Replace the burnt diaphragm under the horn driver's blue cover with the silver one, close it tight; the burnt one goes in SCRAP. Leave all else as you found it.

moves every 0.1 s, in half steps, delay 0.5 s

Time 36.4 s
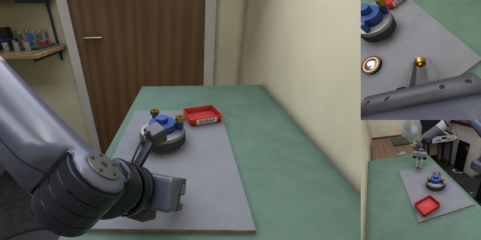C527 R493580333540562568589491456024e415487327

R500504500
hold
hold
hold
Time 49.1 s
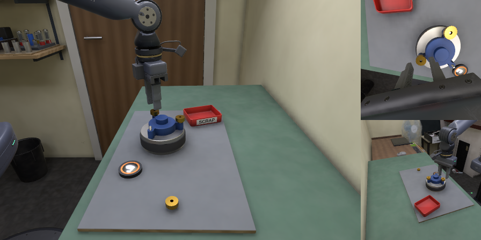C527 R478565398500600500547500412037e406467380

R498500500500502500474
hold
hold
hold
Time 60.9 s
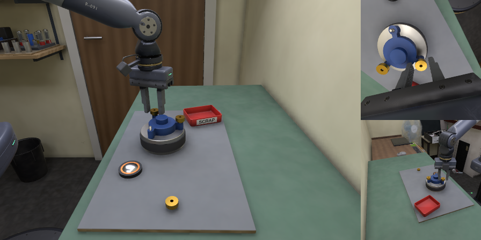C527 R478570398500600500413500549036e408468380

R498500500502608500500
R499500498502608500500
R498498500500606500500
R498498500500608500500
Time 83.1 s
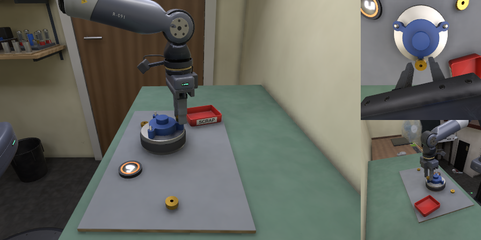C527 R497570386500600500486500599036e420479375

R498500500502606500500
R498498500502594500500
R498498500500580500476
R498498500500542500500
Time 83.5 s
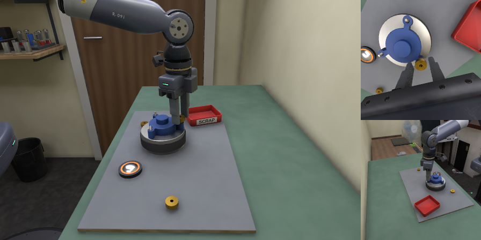C527 R497570386500600500570500571036e419479375

R498498500500504498500
R499498498500466498500
R499498498500436500500
R499498498500414500500
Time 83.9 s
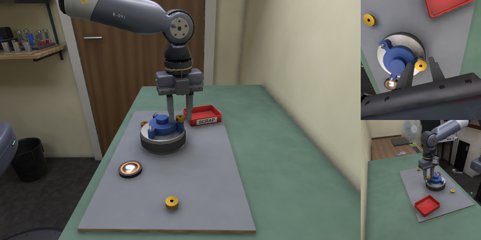C527 R497570386500600500599500511036e420479375

R499496498498400500500
R499496498498392500500
R499496498498392500500
R499496498498392500500
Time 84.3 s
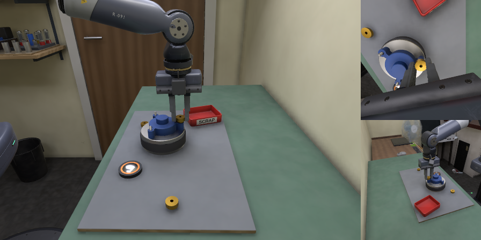C527 R497570386500600500600500504023e419479375

R500496498498394500500
R500496500499392498500
R500496500499394498500
R500496500499392498500
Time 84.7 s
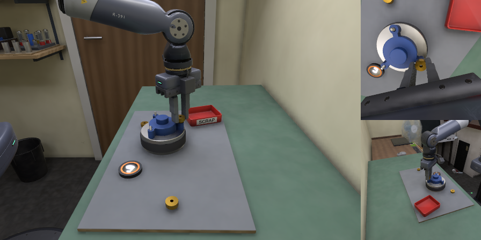C527 R497570386500600500572500569023e419479375

R500496500499392498500
R500496500499392498500
R500496500499394498500
R500494500499394498500
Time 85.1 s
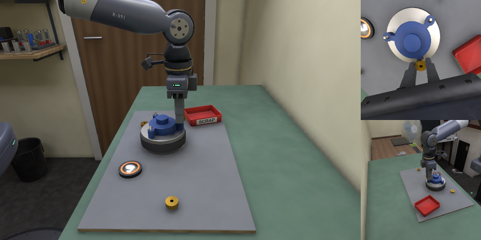C527 R497570386500600500500500600023e420479375

R500494500499390498500
R498494500499392498500
R498494500499392498500
R498494501499392498500
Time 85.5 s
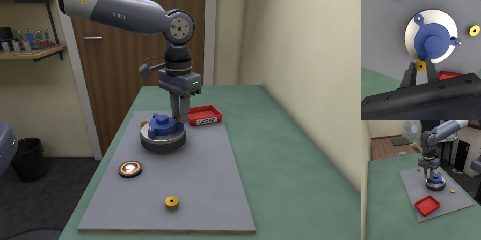C527 R497570386499600501427499568023e420479375

R498494501499394498500
R498494501500392498500
R498494501500396500500
R498494500500404500500
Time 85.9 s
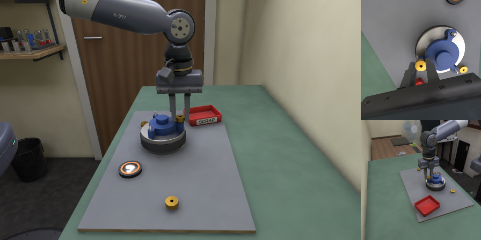C527 R497570386499600500400499494023e420479375

R498494500500420500500
R498494500500452500500
hold
hold
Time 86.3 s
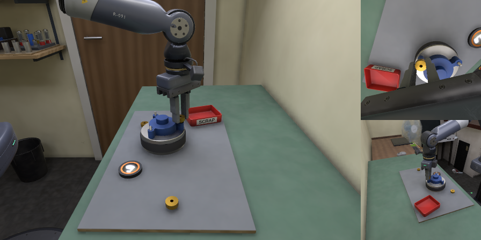C527 R497570386500600500436500423023e419479375

hold
R496494499500504498513
R496494499500512498500
R498496500500536500500
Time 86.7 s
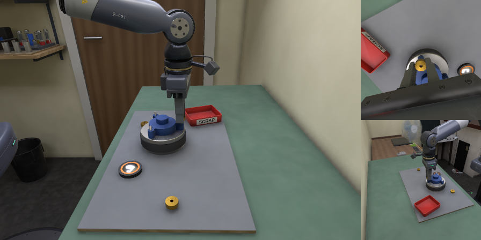C527 R497570386500600500489500401023e420479375

R498502500500564502500
R498502500502588500500
R498500500502600500500
R499498498502606500500
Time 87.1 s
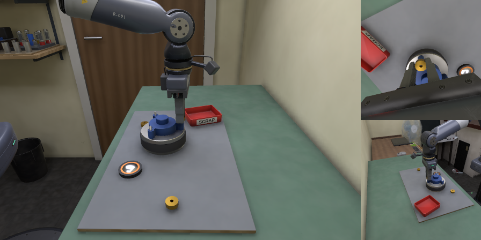C527 R497570386500600500488500401027e419479375

R498500500500606500500
R498498500500608500500
R498498500502608500500
R499498498502608500500
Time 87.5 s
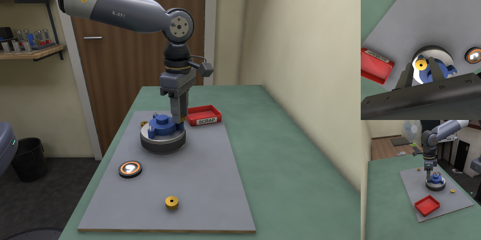C527 R497570386500600500438500421036e419479375

R499500498502608500500
R498500500502606500500
R498498500500608500500
R498498500500608500500
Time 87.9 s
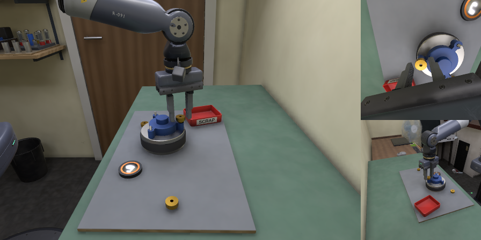C527 R497570386500600500402500480036e419479375

R498498500502608500500
R498498500502606500500
R499498498502608500500
R498498500500608500500
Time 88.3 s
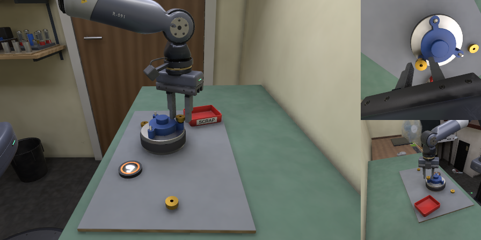C527 R497570386500600500418500558036e419479375

R498498500500608500500
R498498500502606499500
R499500498502606499500
R499498498502606500500
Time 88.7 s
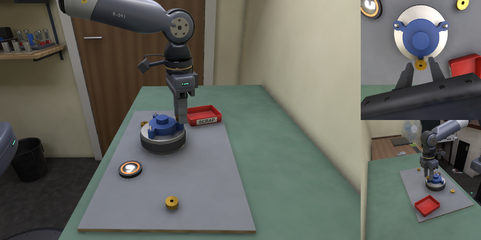C527 R497570386500600500496500600036e420479375

R498500500502604500500
R498498500500594500500
R498498500500580500476
R498498500500544500500
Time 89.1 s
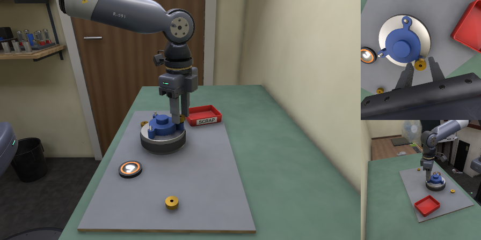C527 R497570386500600500563500578036e419479375

R498498500500504500500
R498498500500466500500
R500498500500436500500
R498498500500412500500
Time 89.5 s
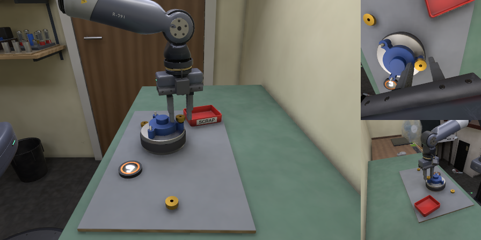C527 R497570386500600500599500512036e419479375

R498498500500398498500
R498498500499394498500
R498496500498392500500
R498496500500392500500
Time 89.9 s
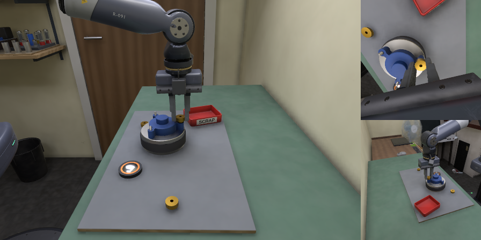C527 R497570386500600500600500504023e420479375

R498496500500394500500
R498496500498394500500
R498496500498394500500
R498496500498392500500
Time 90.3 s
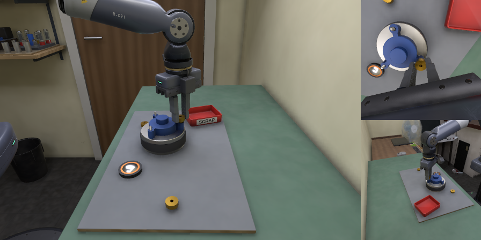C527 R497570386500600500572500569023e419479375

R499496498498392500500
R499496498499392498500
R499496498499392498500
R498496500498394500500
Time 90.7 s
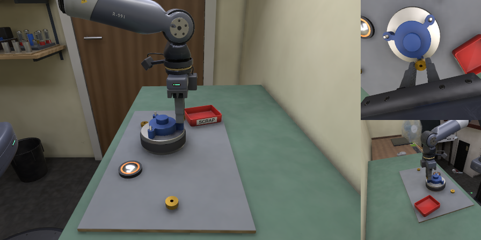C527 R497570386500600500499500600023e419479375

R498496500498394500500
R498496500499394498500
R500494500499394498500
R500494498499392498500
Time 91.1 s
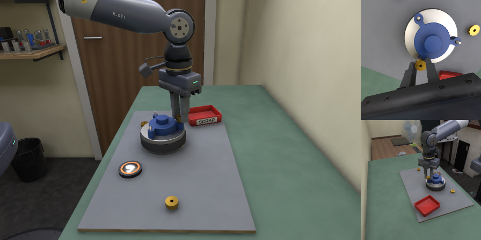C527 R497570386500600500427500568023e419479375

R500494498499392498500
R500494498499392498500
R500494500499394498500
R498494500499404498500
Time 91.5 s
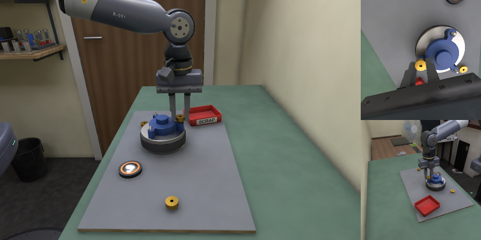C527 R497570386499600500400499494023e420479375

R498494500500418498500
R498494500500452500500
hold
hold
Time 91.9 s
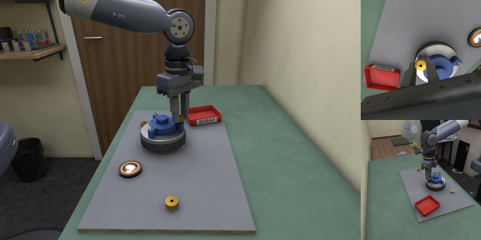C527 R497570386499600500444500417023e420479375

hold
R500494498500504500513
R500494498500512500500
R498498500500538500500
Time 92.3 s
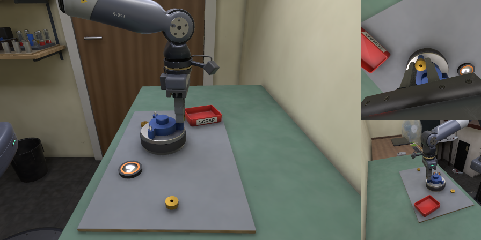C527 R497570386500600500488500401023e419479375

R496502499500564500500
R496500499502586500500
R498500500502600500500
R498500500500604500500
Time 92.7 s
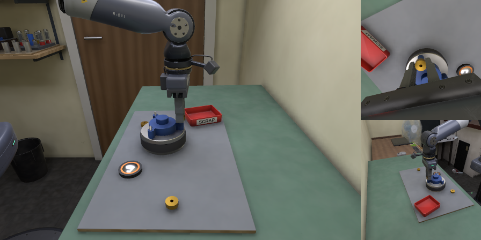C527 R497570386500600500488500401027e419479375

R498500500500606500500
R498498500502606500500
R499498498502608500500
R499498498502608500500
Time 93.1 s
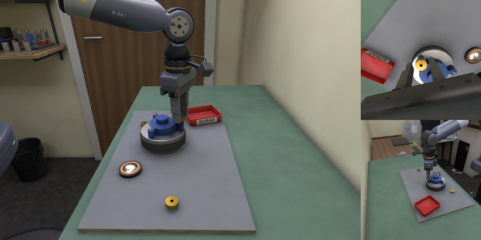C527 R497569386500600500446500416036e419479375

R498498500500606500500
R498498500500608500500
R498500500502608500500
R496500499502608500500
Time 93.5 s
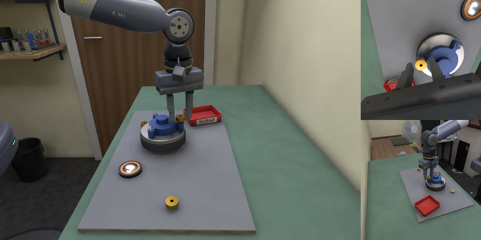C527 R497570386500600500402500480036e419479375

R498498500500606500500
R498498500500606500500
R498498500502606500500
R499498498502608499500
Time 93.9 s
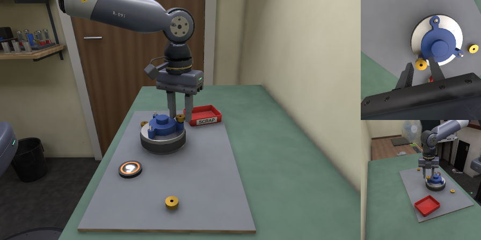C527 R497570386500600500418500557036e419479375

R499498498502608499500
R498498500502608500500
R498500500502608500500
R498500500500606500500
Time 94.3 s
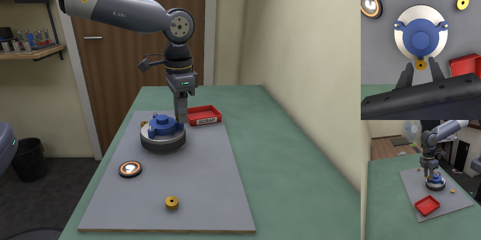C527 R497570386500600499485501599036e420479376

R498498500500606500500
R498498500502596500500
R498498500502580500476
R499498498500544500500
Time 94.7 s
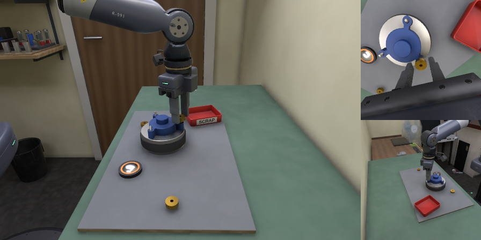C527 R497570386500600500563500578036e419479375

R498498500500504500500
R498498500500464500500
R498498500500434498500
R498498500500414498500
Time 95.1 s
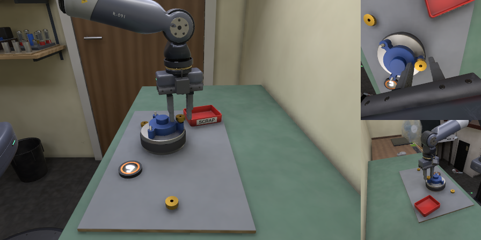C527 R497570386500600500599500512036e419479375

R498498500498398500500
R498498500498394500500
R498496500498394500500
R498496500500392500500
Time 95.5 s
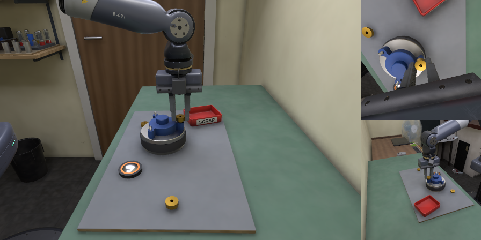C527 R497570386500600500599500511023e419479375

R498496500500394500500
R498496500498394500500
R498496500498392500500
R498496500498392500500
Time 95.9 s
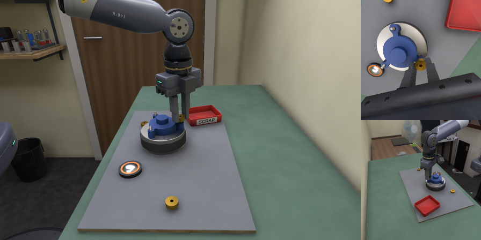C527 R497570386500600500573500569023e419479375

R498496500498394500500
R499496498499392498500
R499496498499392498500
R499496498498392500500
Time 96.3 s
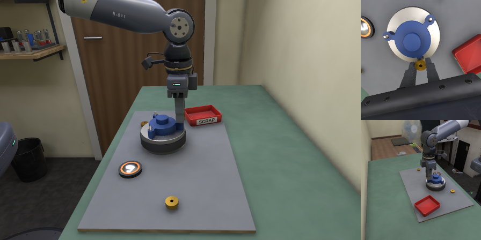C527 R497570386500600500499500600023e419479375

R499496498498392500500
R499496498499392498500
R498496500499394498500
R498498500498394500500
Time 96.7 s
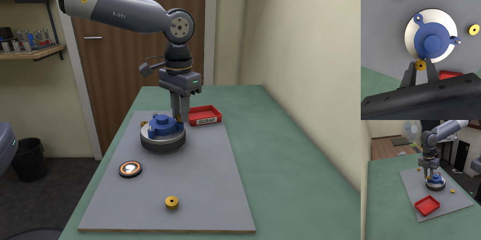C527 R497570386500600500427500568023e419479375

R498498500498390500500
R498498500500392500500
R498498500500396500500
R499498498498404500500
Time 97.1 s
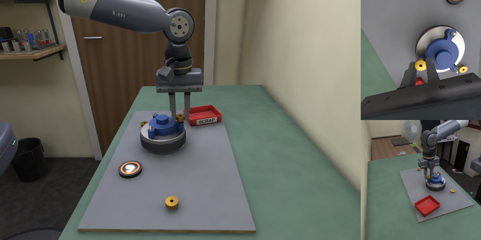C527 R497569386500600500400500493023e419479375

R498498500498422500500
R498498500500452498500
hold
R499498498500498500500
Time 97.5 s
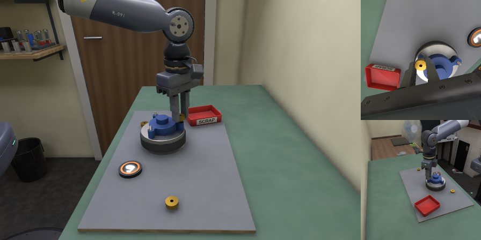C527 R497569386500600500436500423023e419479375

hold
R498498500500500500500
hold
R498494500
